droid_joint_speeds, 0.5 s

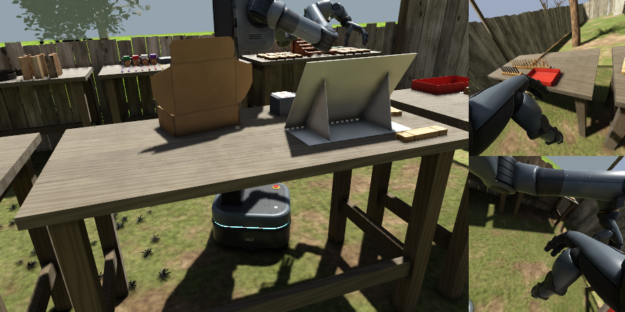R joints 62 10 -60 109 54 -77 26, 373 242 1088, -7 2 -100, 26 96 0, 76, tips 16 0 124, 28 93 124, 6 93 125, -17 93 121. L joints 19 53 7 100 79 -78 1, 592 357 1090, -3 -35 -94, -94 32 -9, 82, tips 17 3 124, 28 -95 125, 6 -96 125, -17 -96 121. Torso joints 731. Base. Camera 154 -1706 1249, -13 91 -39, 99 13 -4

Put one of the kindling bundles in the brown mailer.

[0.00, 0.00, 0.00, 0.01, -0.01, 0.00, 0.01, 0.20, 0.000, 0.000, 0.000, 0.000, 0.000, 0.000, 0.000, 0.000, 0.000, 0.000, 0.000, 0.000, -0.01, 0.00, 0.01, 0.01, 0.00, 0.00, 0.01, 0.15, 0.000, 0.000, 0.000, 0.000, 0.000, 0.000, 0.000, 0.000, 0.000, 0.000, 0.000, 0.000, 0.000, 0.116, -0.018, -0.638]
